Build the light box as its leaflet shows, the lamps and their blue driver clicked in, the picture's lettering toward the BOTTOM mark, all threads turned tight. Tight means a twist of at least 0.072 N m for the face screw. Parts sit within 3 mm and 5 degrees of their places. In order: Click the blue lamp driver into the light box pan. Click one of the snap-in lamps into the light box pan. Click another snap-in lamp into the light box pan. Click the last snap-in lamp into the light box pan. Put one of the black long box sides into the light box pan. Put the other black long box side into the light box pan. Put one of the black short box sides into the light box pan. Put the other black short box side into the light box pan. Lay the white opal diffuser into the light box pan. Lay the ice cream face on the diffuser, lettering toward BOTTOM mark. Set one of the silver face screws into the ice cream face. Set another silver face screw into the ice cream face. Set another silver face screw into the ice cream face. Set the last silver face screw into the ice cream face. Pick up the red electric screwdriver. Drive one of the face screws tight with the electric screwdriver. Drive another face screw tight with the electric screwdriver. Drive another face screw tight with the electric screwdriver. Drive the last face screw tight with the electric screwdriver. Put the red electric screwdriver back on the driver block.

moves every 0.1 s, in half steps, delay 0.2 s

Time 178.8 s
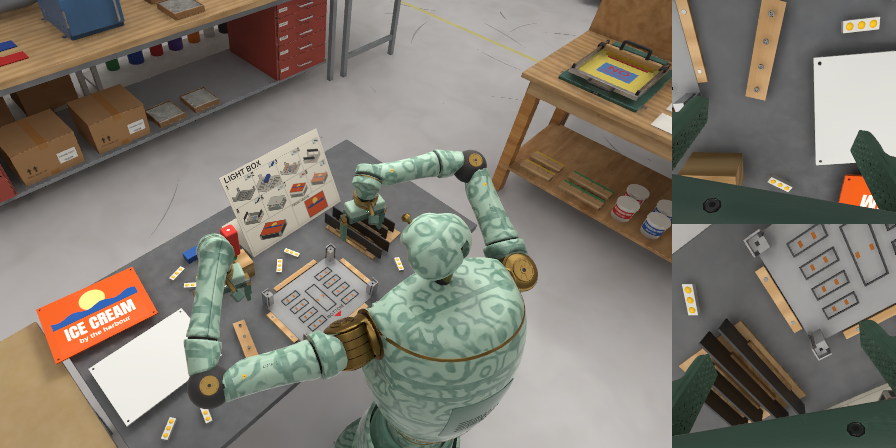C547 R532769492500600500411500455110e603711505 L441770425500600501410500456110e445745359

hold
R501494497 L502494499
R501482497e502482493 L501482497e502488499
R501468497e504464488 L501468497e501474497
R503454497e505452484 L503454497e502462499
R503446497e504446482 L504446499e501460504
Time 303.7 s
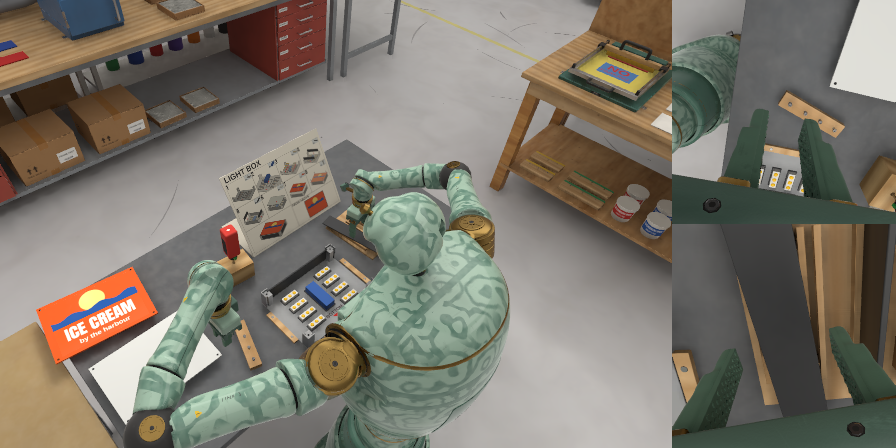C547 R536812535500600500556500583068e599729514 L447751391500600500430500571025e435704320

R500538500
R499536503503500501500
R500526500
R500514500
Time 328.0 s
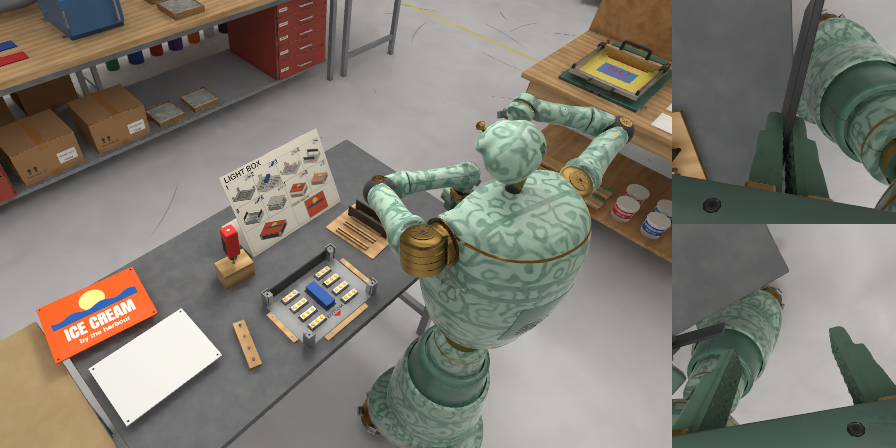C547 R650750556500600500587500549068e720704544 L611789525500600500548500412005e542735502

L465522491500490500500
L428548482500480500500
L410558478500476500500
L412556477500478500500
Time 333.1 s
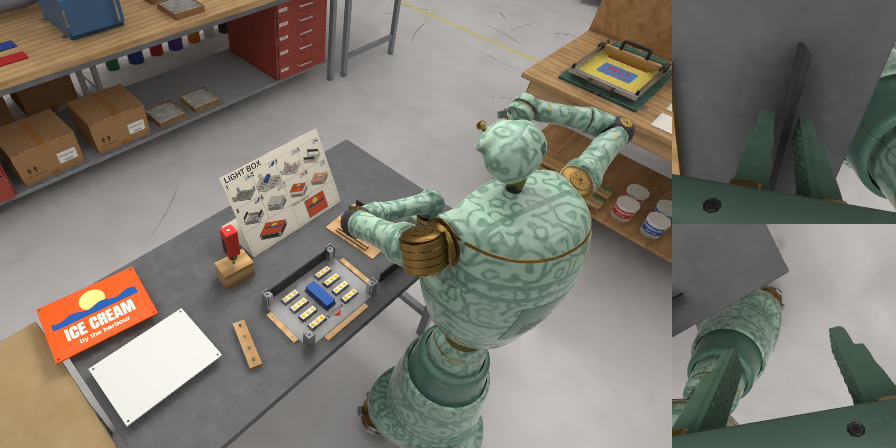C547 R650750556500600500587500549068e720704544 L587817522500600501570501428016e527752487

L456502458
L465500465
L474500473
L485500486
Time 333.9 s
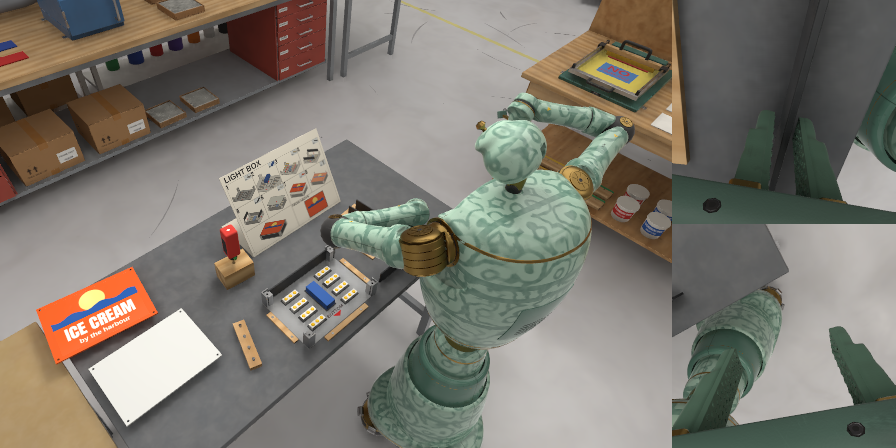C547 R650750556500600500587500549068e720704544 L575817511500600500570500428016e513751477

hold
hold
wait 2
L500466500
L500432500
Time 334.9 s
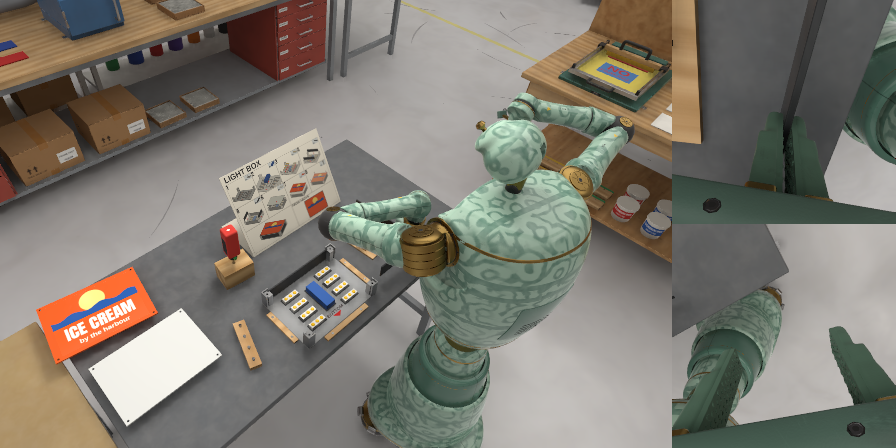C547 R650750556500600500587500549068e720704544 L575806511500600501570501428004e510745480

L502450499
L502480499
hold
hold
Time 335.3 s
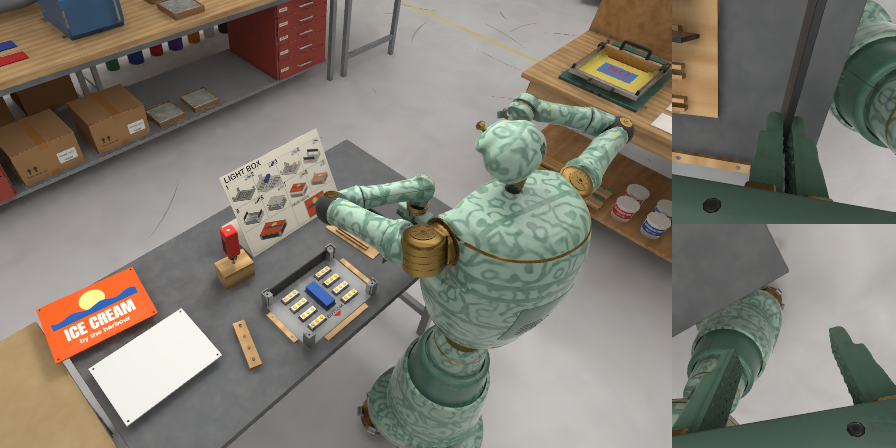C547 R650750556500600500587500549068e720704544 L575792511500600500570500428004e508734483

hold
B498505506
B493514517
B488525528
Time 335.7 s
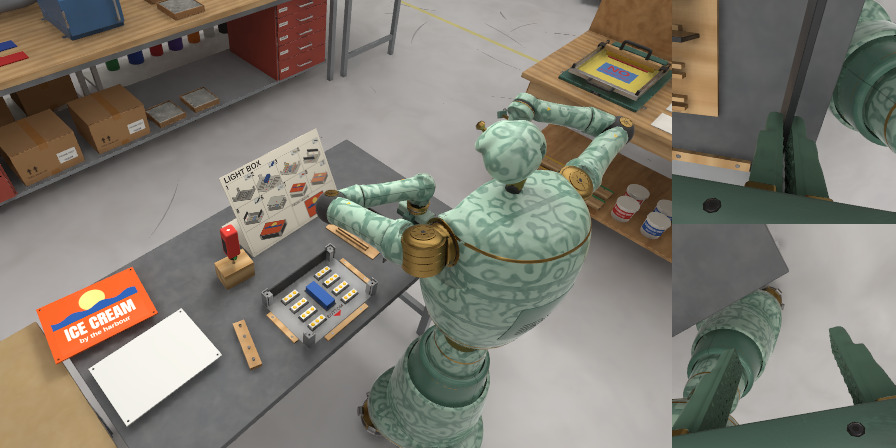C547 R649750556500600500587500549068e720704544 L575791511500600500570499428004e509734483

L493498492502500499500 B484533537
B481538544
B479541547
B479542548
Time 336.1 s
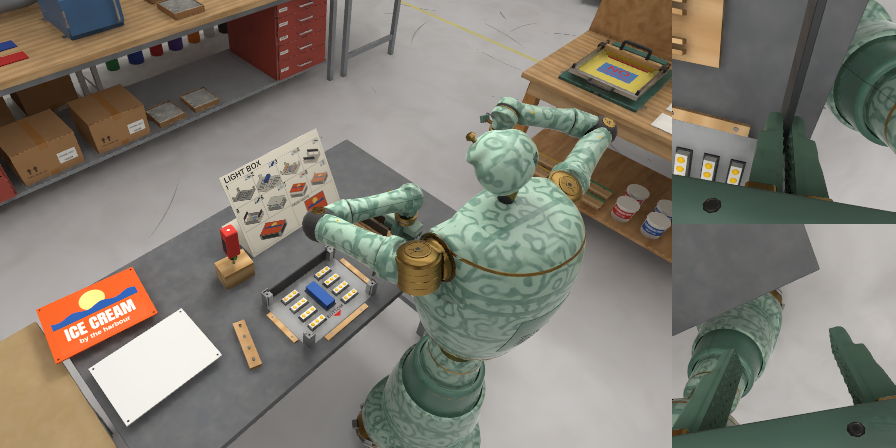C547 R632750547500600500582500557068e707704542 L562791496500600500576500435004e500734466

B481539545
B483534538
B487526529
B493515518
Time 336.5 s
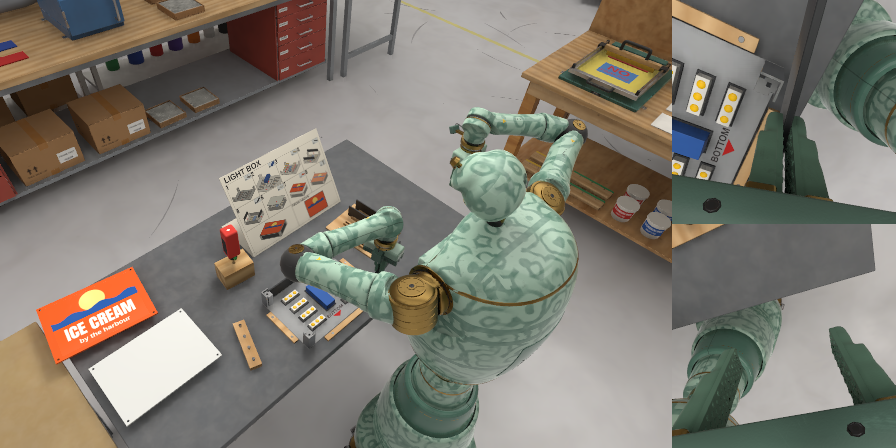C547 R608750532500600500574500567068e683704538 L546791472500600500584500446004e488734434

L504498505
hold
hold
hold
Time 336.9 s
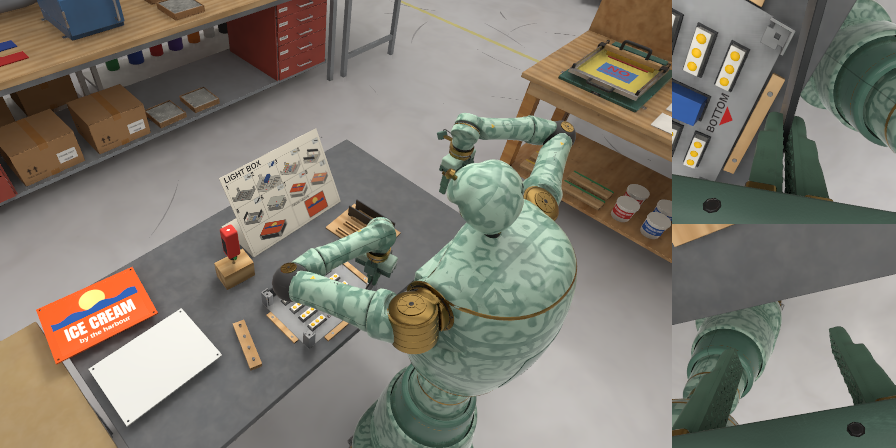C547 R602750527500600500571500570068e673704535 L542791465500600500586500449004e485734420

hold
hold
hold
L468504479500512500500
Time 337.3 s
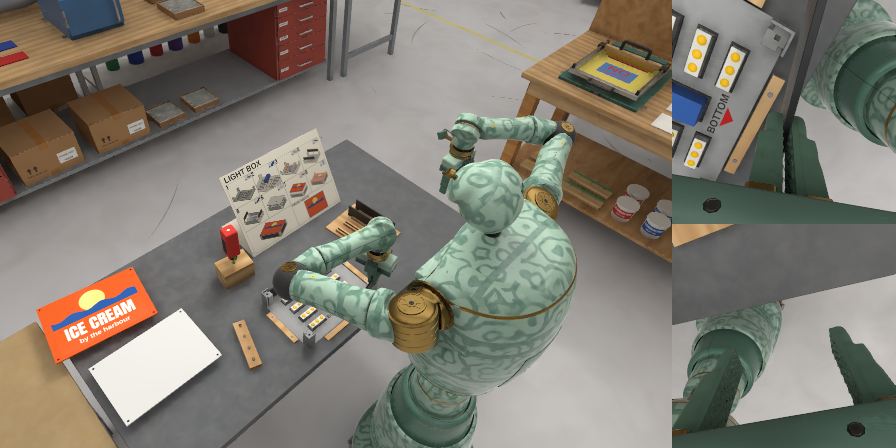C547 R602750527500600500571500570068e673704535 L542791464500600500586500449004e485734420

L433508457500524500500
L417510448500530500500
L422514450500528500500
L442526465498522501500
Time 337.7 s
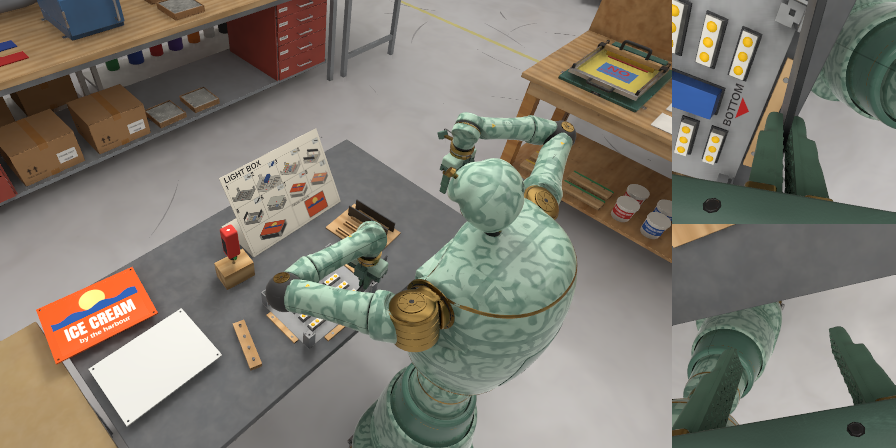C547 R602750527500600500571500570068e673704535 L533792459501600500580500440004e481735412

L465538478499514503500
L483528489
hold
hold
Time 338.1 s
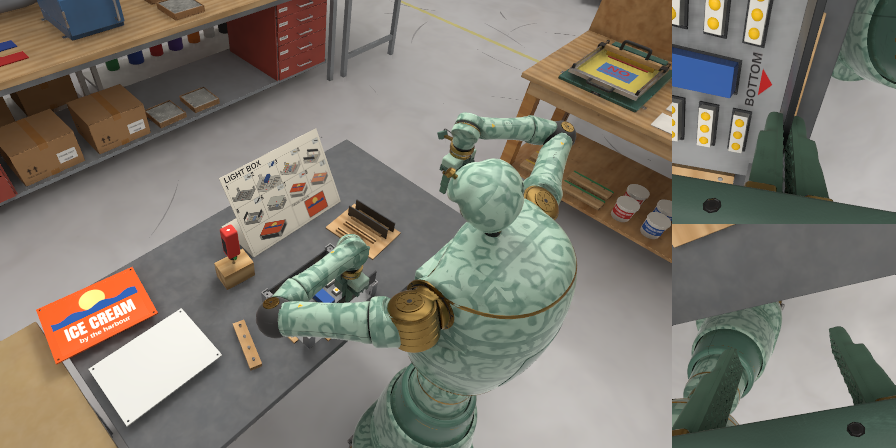C547 R602750527500600500571500570068e673704535 L522799453500600500570500429004e477738397

hold
L496506499
L491514499499500498500
L493518498
L497516499
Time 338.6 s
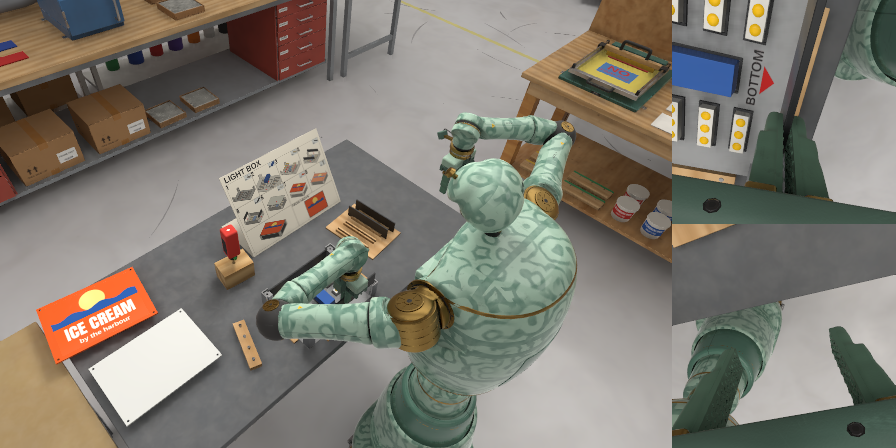C547 R602750527500600500571500570068e673704535 L521800452500600500570500429004e477739395

L501510497
L505506496499500503500
L505506496497500505500
L504508501496500506500
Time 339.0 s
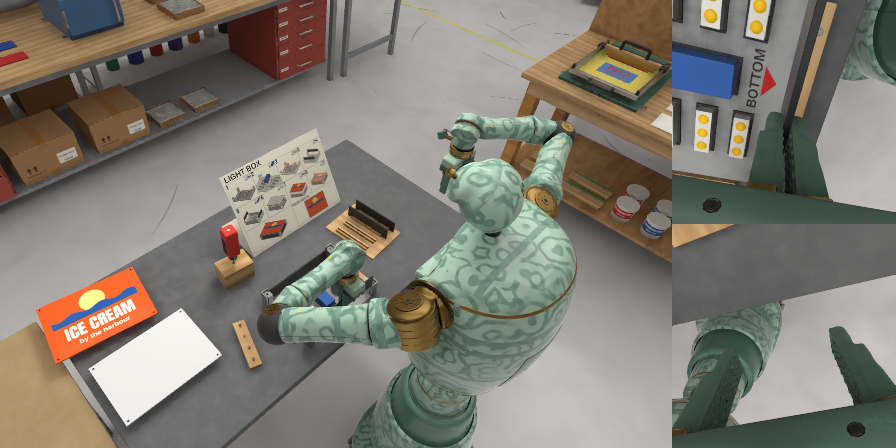C547 R602750527500600500571500570068e673704535 L520803452500600500570499429004e478741394

L505506503
L505502503
L505498503
L505498503
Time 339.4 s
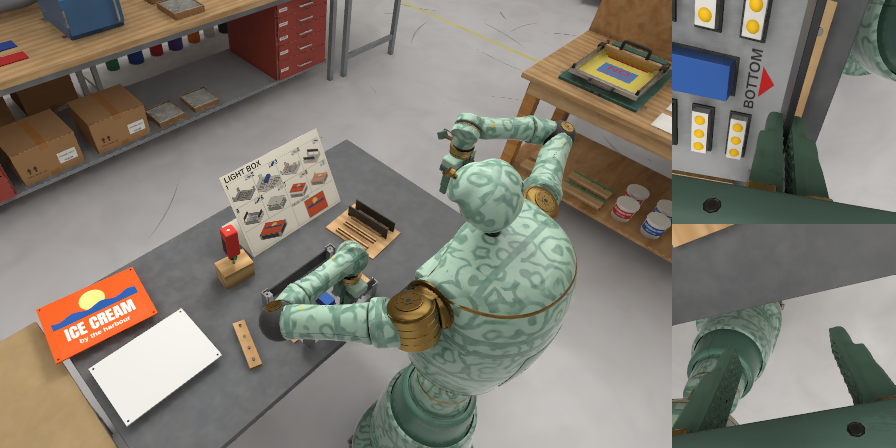C547 R602750527500600500571500570068e673704535 L521805452497600497570500429004e479742397

L503502501503500495500
L502506499506500494500
L499506498507500496500
L497502499503500497500
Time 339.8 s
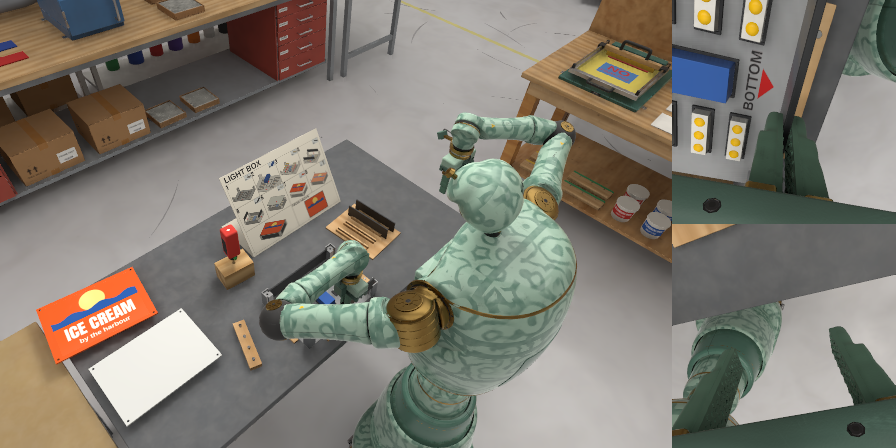C547 R602750527500600500571500570068e673704535 L521805453499600498570499429004e479742396

hold
hold
hold
hold
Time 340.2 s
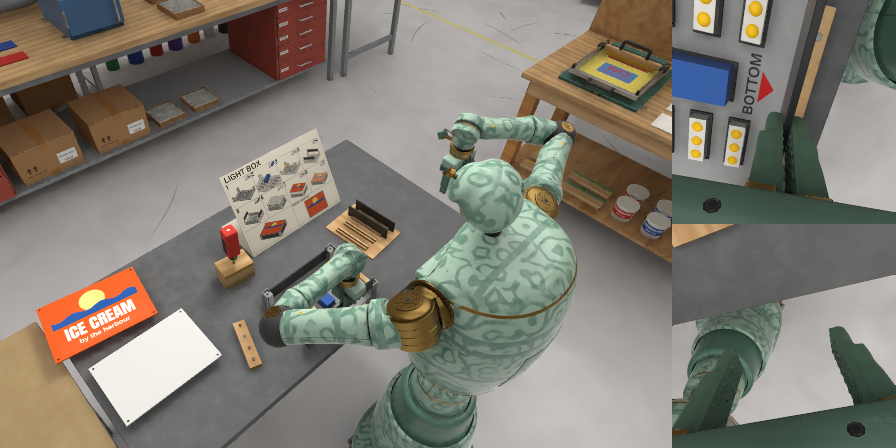C547 R602750527500600500571500570068e673704535 L521806453501600500571500429004e479743394

hold
L500518500
L500536500
L502544499
L500540500
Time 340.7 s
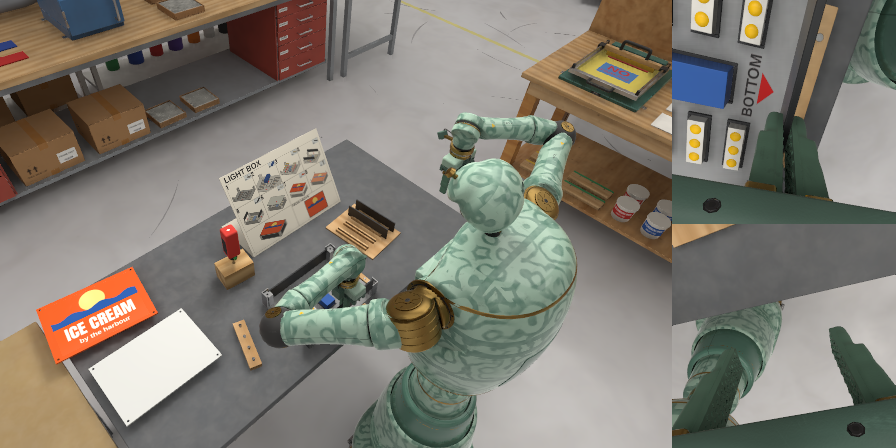C547 R602750527500600500571500570068e673704535 L521810453501600500570500429004e480745394

L500530500
L500518500
hold
L500502500
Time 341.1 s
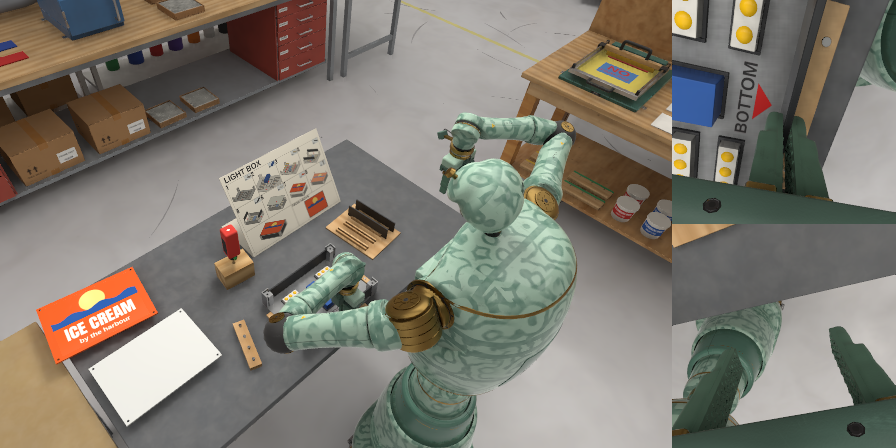C547 R602750527500600500571500570068e673704535 L521816453501600500570500429004e481749393

hold
hold
L500502500500500500511
L500500500
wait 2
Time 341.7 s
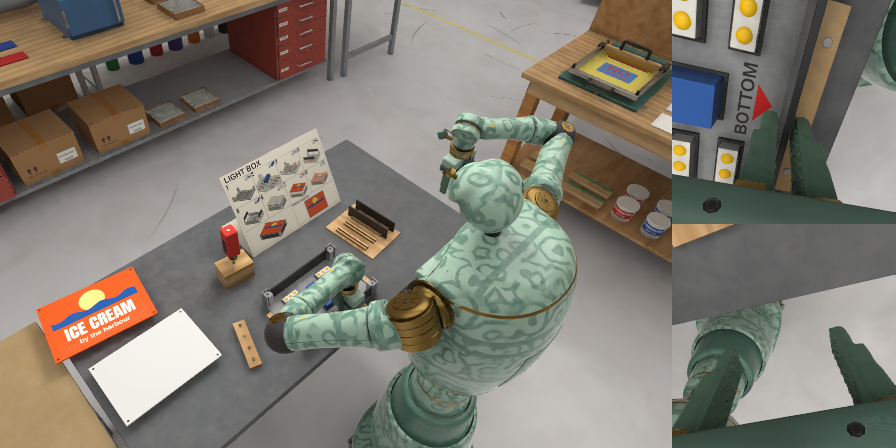C547 R602750527500600500571500570068e673704535 L521817453501600500571500429015e481749393

hold
hold
hold
R472526518500498500463 L500460500500496500500
R444552534 L500422500500488500500
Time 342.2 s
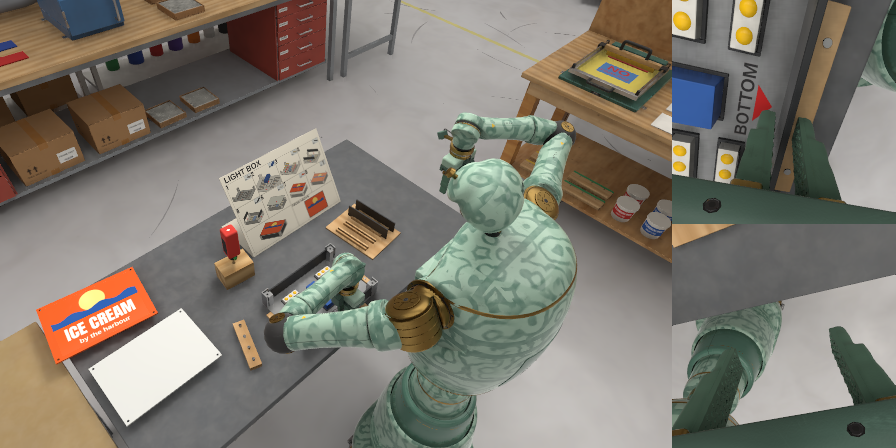C547 R602750527500600500571500570068e673704535 L521816453501600500571500429015e481749393

R432564542500496500500 L498414501500476500500
R432566542 L498422501498468501500
R432564542501496502500 L500426500498464501500
R432564542 L502428499498462501500
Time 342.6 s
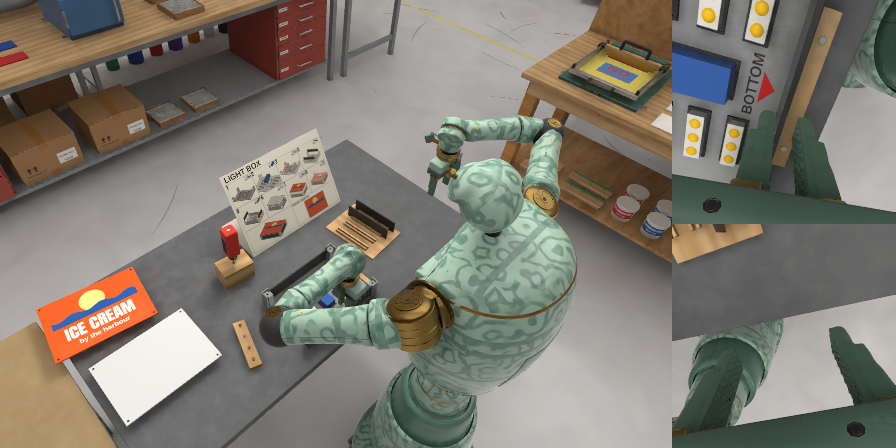C547 R593759533501600500570500571068e664705539 L521804453501600501577500436015e478742394

R432564542501496502500 L500428500500462500500
R432564542 L500428500500462500500
R432564542503496503500 L500428500497462499500
R432564542503496503500 L500428500497462499500
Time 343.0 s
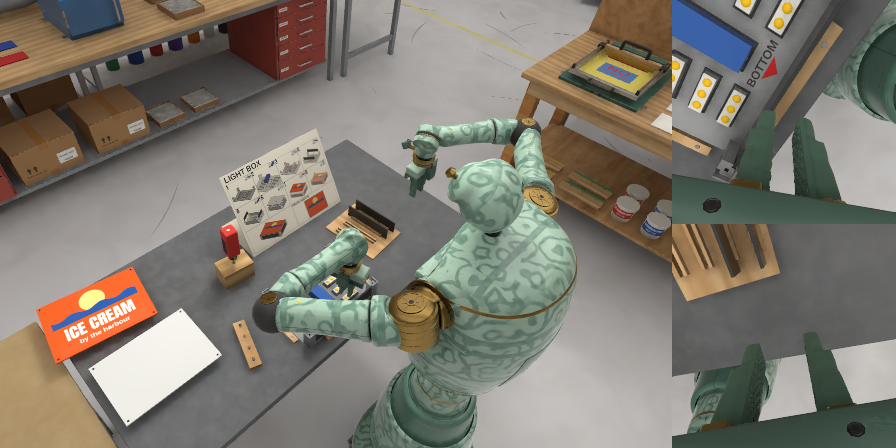C547 R579773542501600499568500573031e650709543 L521789453500600501591500458015e475731397

R430564543501496502500 L500428500500462500500
R429564541501496502500 L500428500500462500500
R429564541 L497430499498462501500
R437560538503496501500 L497434497498464501500
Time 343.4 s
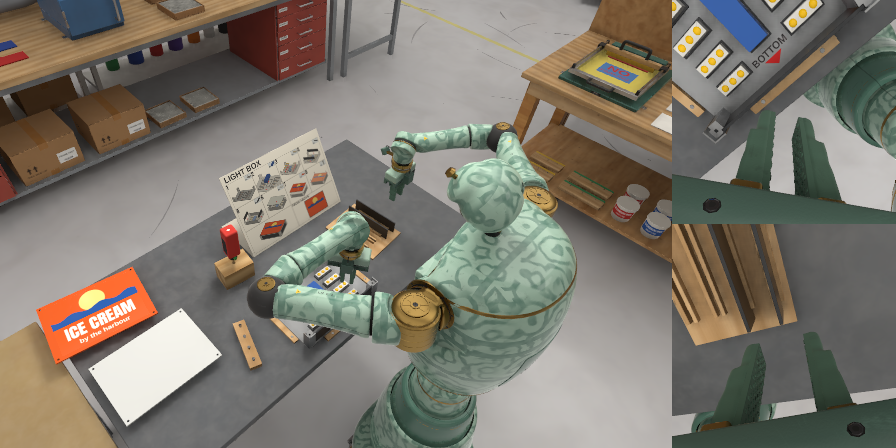C547 R564787551501600499566500575031e634715544 L521774453500600501599500485015e473718398

R460538526 L496438493500464500500
L492442490499462498500
R498498501 L492448488499462498500
L489452487498464501500
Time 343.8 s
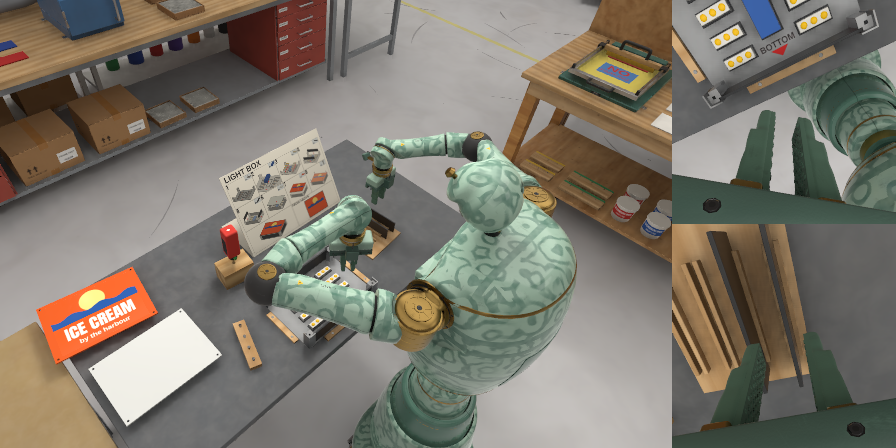C547 R552799559501600499564500576031e619722542 L520758452500600501599500516015e473702396

L484456484498464501500
L480458479500462500500
L476462472500462500500
L474464467498464501500
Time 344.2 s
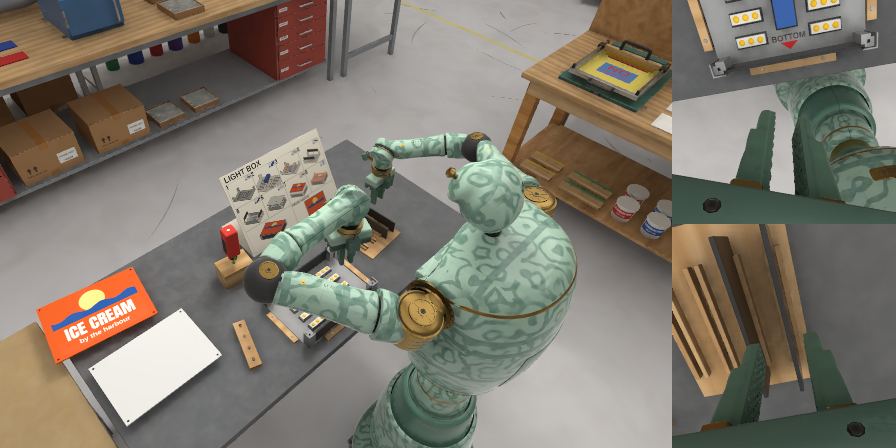C547 R552798559500600500564500577031e619722542 L518749449500600500592500539015e474695392

L468472462498464501500
L462478458498462501500
L459486453498464501500
L455492450500464500500
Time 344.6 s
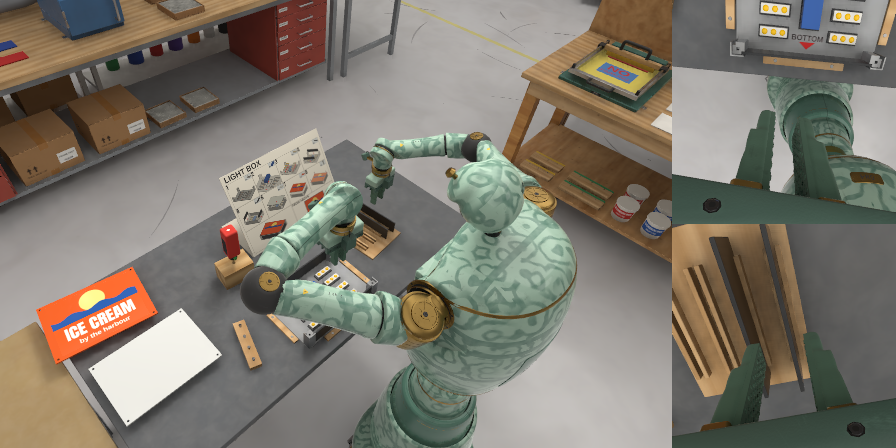C547 R552798559500600500564500577031e619722542 L512742443500600500578499563015e475690381

L455498448500462500500
L452500447498462501500
L453502448499464503500
L455504450499464503500
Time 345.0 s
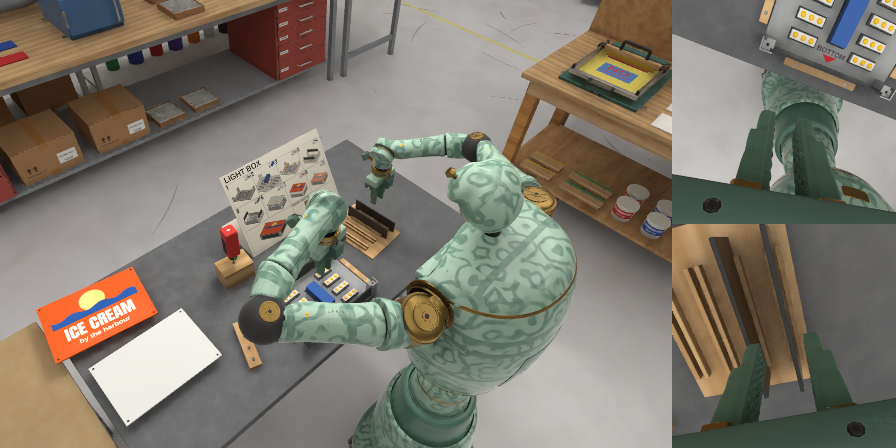C547 R552798559500600500564500577031e619722542 L503740433501600501557499582015e476692365

L464514457498464501500
L471526465498462501500
L480542477498462501500
L487548486498466501500
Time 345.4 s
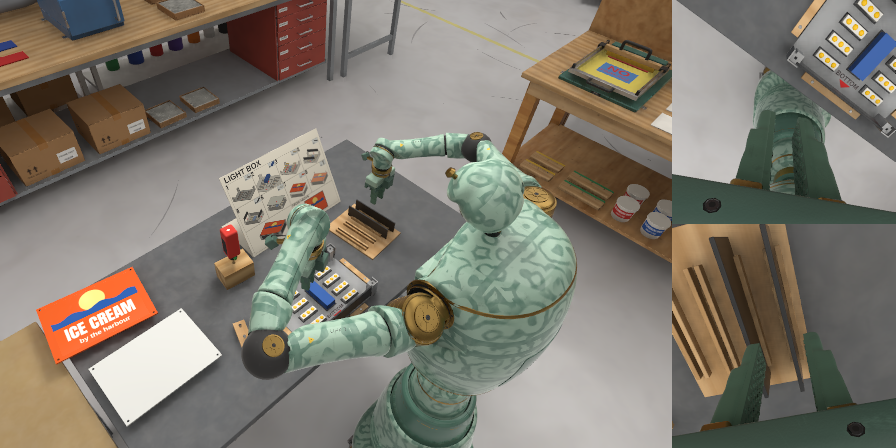C547 R552798559500600500564500577031e619722542 L493742422501600501530499595015e479698350

L496534493498478501500
hold
hold
hold
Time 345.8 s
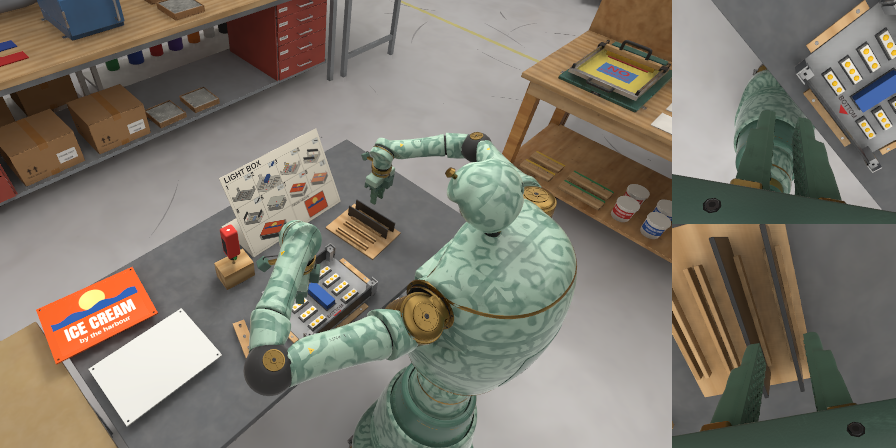C547 R552798559500600500564500577031e619722542 L490750419501600500510500599015e480702348

hold
hold
R503542501501500502500
R504582501
R504588501
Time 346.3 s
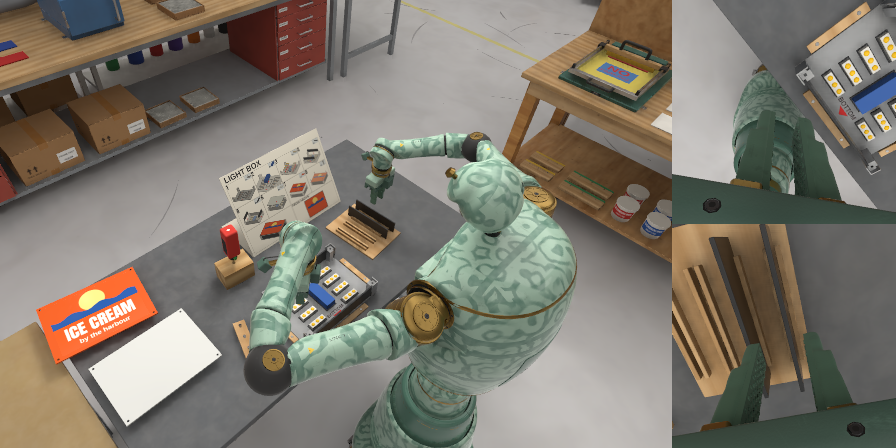C547 R552798559500600500564500577031e619722542 L491750419500600500510500600015e480702348

R502566499
R501542497
R500522500
R501510502
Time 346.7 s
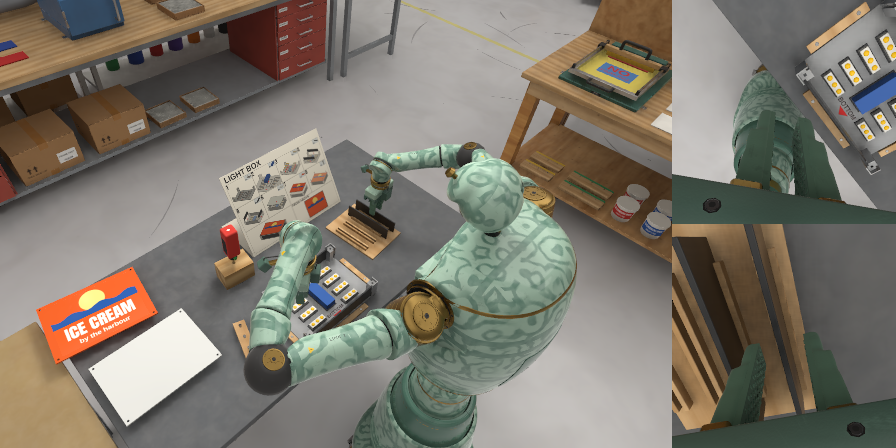C547 R553816559500600500564500577031e616732539 L491750419500600500510500600015e480702348

hold
hold
hold
hold
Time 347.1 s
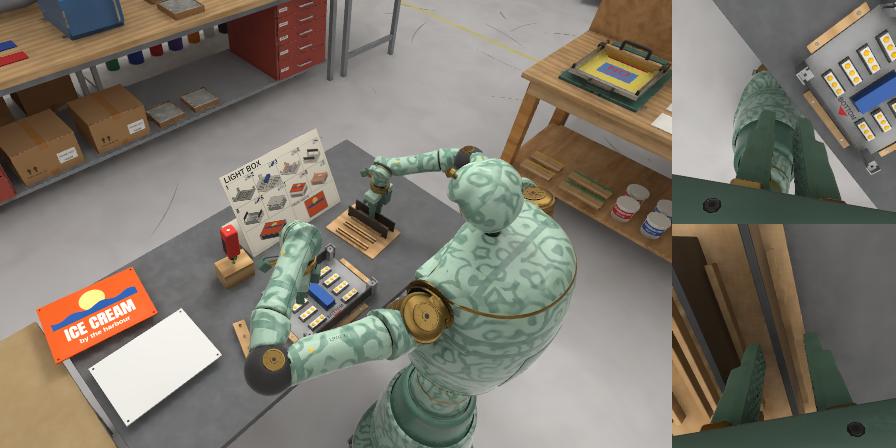C547 R553818559500600500564500577031e616733539 L491750419500600500510500600015e480702348

hold
R499498498
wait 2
R502498499
hold
R502498499500502500469
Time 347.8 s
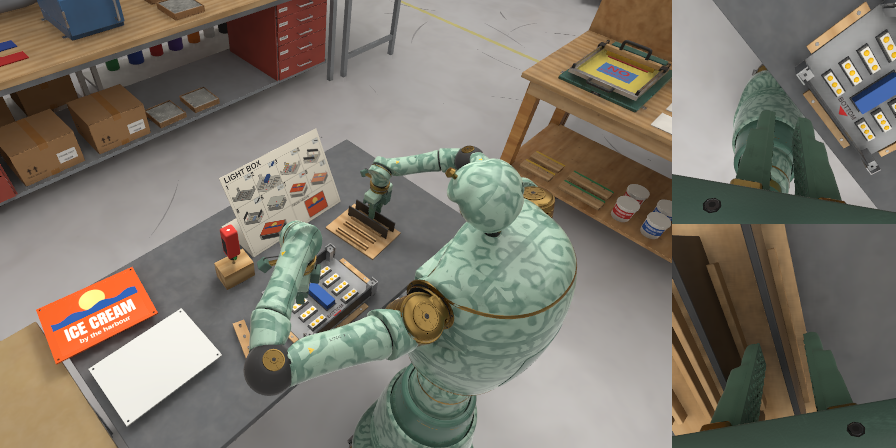C547 R553817559500600500564500577031e616733539 L491750419500600500510500600015e480702348

hold
R500500500
hold
hold
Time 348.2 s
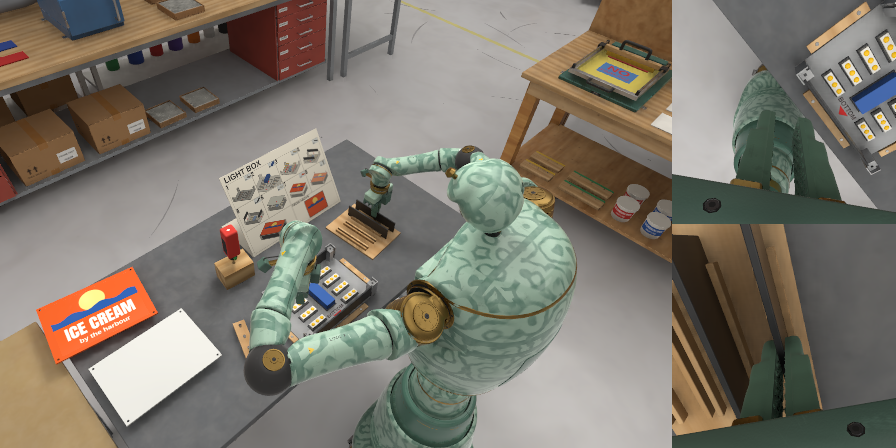C547 R553817559500600500565500576004e616733539 L491750419500600500510500600015e480702348

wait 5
R502456499
R501412497
R495394485500502500500
R488404466
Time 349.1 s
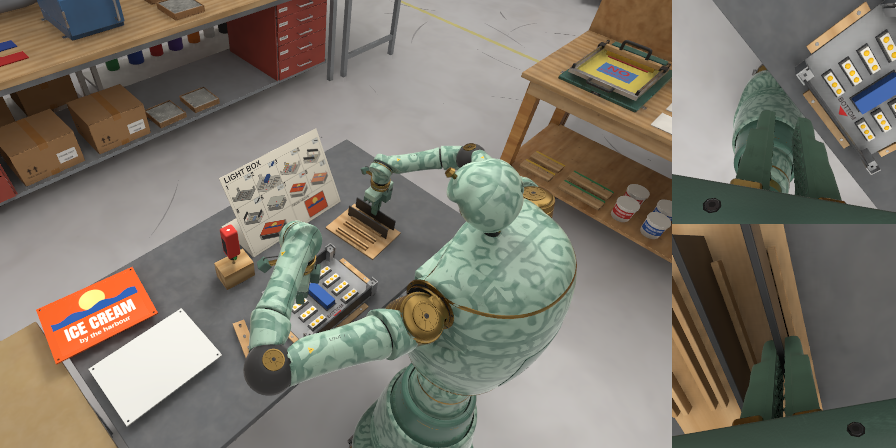C547 R553811559499600501565500576004e617731540 L490750419500600500510500600015e480702348

R477432438499504498500
R469464415e478476497
R464486400499504498500
R463494396500504500500
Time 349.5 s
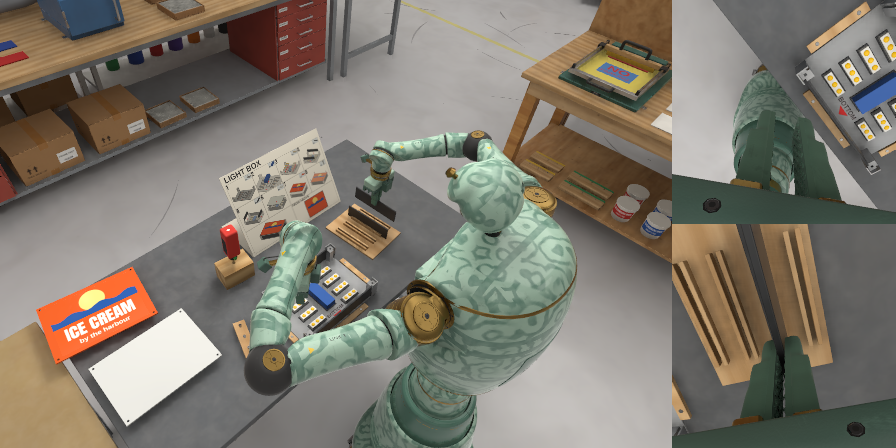C547 R549795549500600501567500574004e619721542 L491750419500600500510500600015e480702348

R462498395498504501500
R461498399
R461500397500502500500
R461500399500504500500
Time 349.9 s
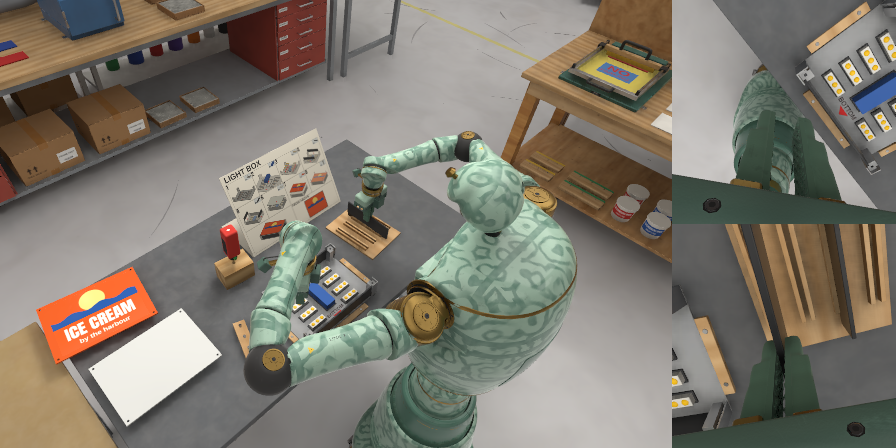C547 R541794528500600500569500573004e611720540 L491750419500600500510500600015e480701348

R463498396
R464502400500502500500
R470518419500502500500
R479532446
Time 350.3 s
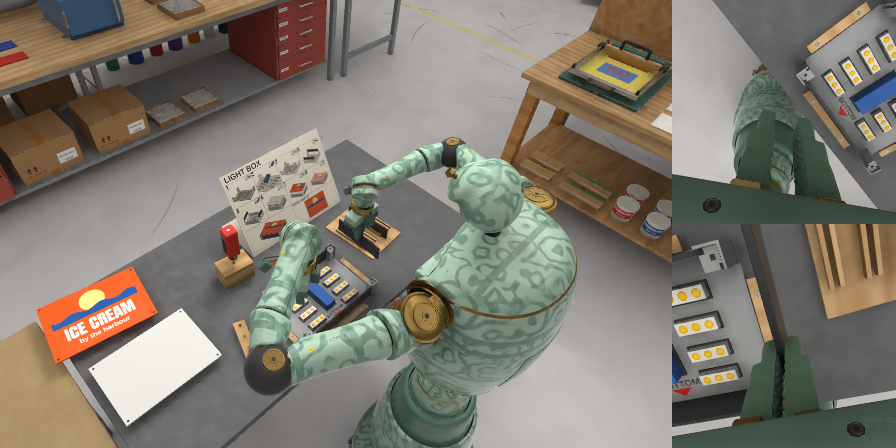C547 R532794506500600500570500571004e599722534 L491750419500600500510500600015e480701348

R490526472
hold
hold
hold
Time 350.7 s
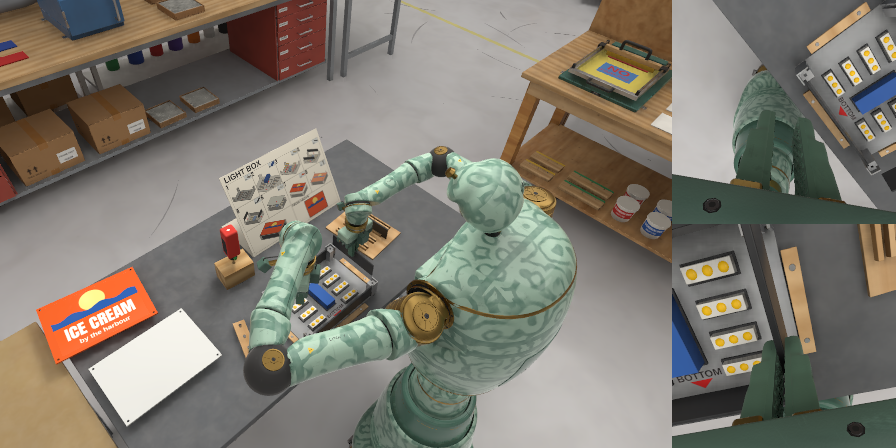C547 R528799496500600500571500571004e591726528 L491750419500600500510500600015e480701348

R502506499
R503512497
R505516496
R505516496501500502500
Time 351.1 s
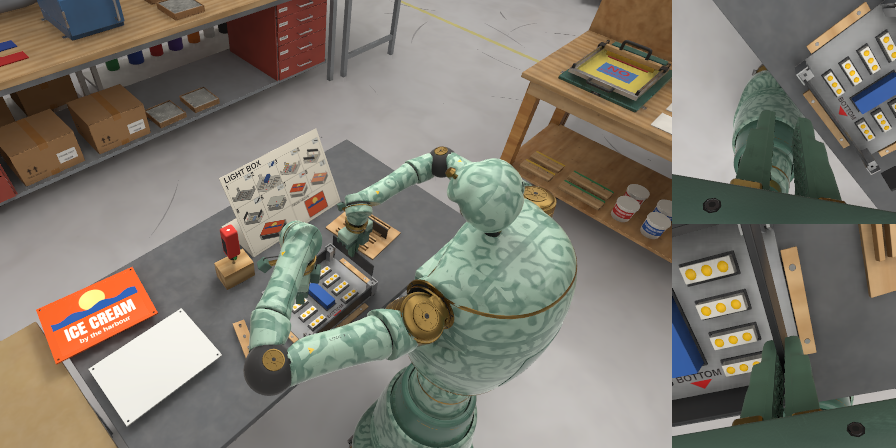C547 R528800496500600500571500571004e591727528 L491750419500600500510500600015e480701348

R504516499
R503516501
R503512503497500499500
R503506503497500497500
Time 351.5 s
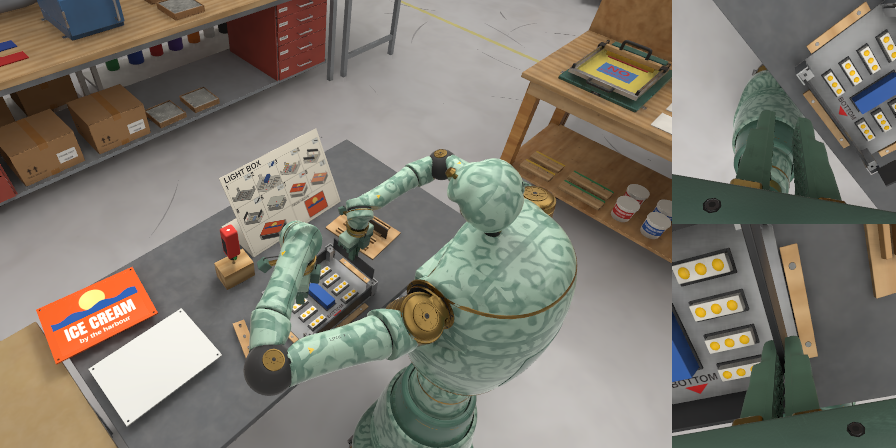C547 R529803496499600500571500571004e591729528 L491750419500600500510500600015e480701348

R501504504494500496500
R501506502494500494500
R499506503496500495500
R497502505
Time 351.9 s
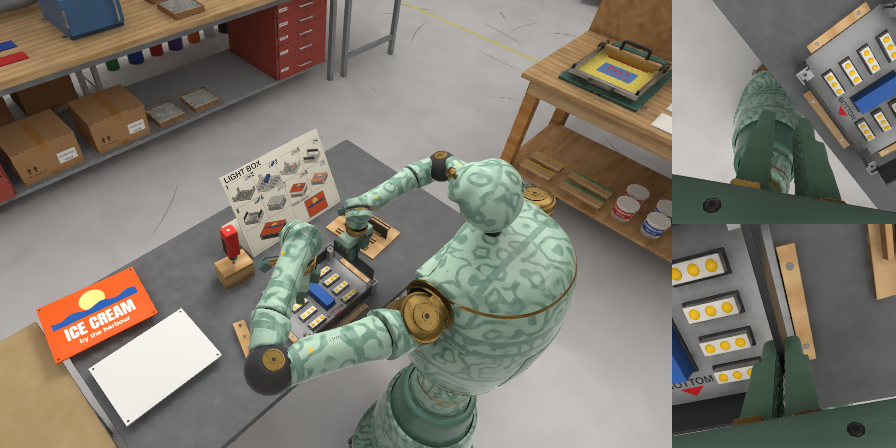C547 R529806496502600497571501571004e591731527 L491750419500600500510500600015e480701348

R496500506
R497500505
R499502503506500504500
R500506500510500509500
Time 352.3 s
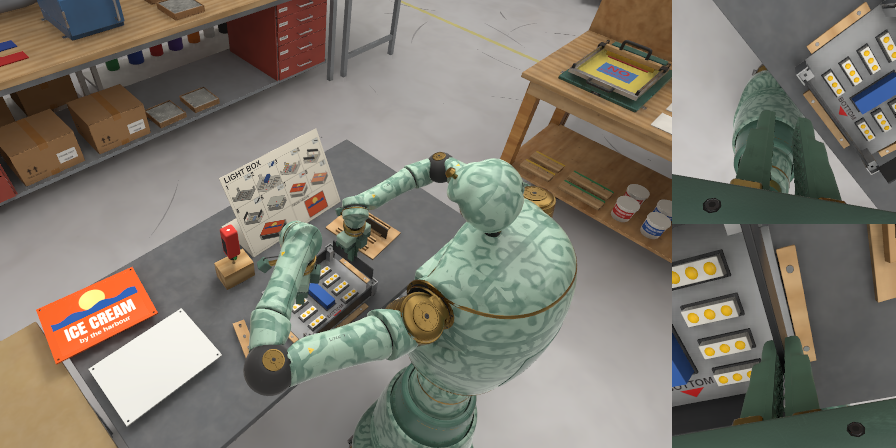C547 R529806497504600496571501571004e591731527 L491750419500600500510500600015e480701348

R501506497
R501502497503500503500
hold
R501500497
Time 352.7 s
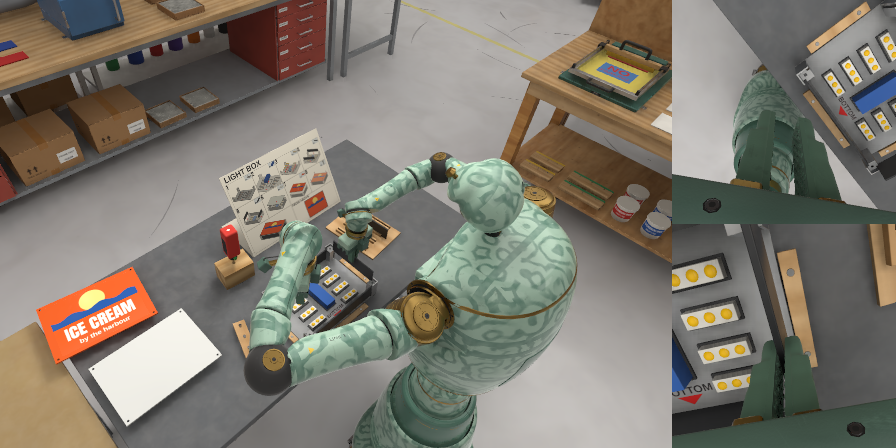C547 R529807497499600500571500571004e591731527 L491750419500600500510500600015e480701348

hold
hold
R500516500
R500536500
R500544500
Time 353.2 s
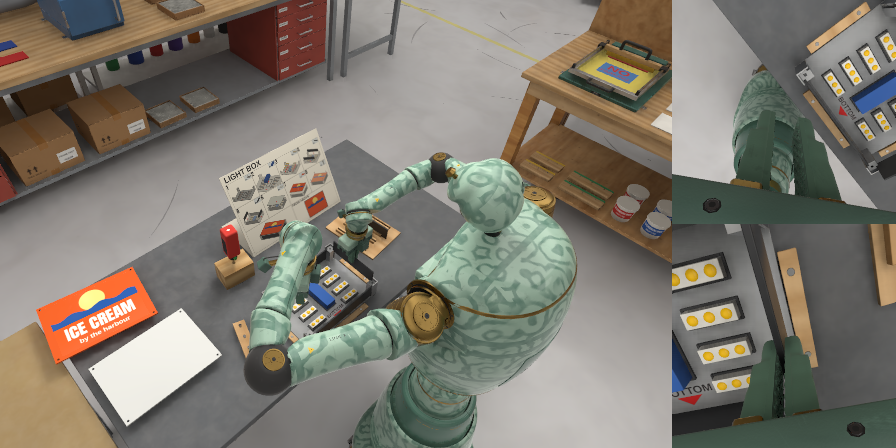C547 R529808497499600500571500571004e591731527 L491750419500600500510500600015e480701348

R500540500
R500530500
R500518500
hold
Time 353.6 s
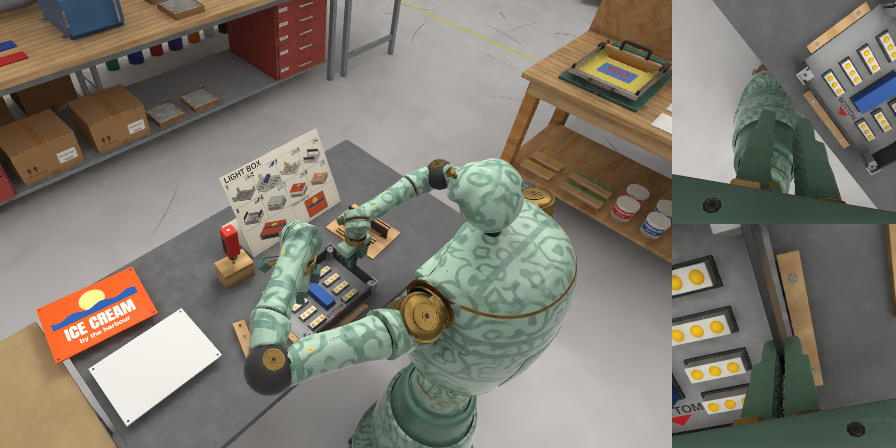C547 R529817497500600500571500571004e591736525 L491750419500600500510500600015e480701348

R500502500
hold
hold
R500498500500500500511
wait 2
